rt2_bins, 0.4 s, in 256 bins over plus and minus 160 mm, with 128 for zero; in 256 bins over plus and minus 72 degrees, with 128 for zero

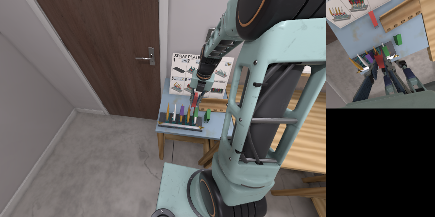R 453 57 205, 0 0 -100, -11 -99 0, 20. Base. Camera -8 149 740, 57 11 -81, 19 -98 0

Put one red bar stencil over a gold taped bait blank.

0 127 137 112 127 128 142 255 128 128 128
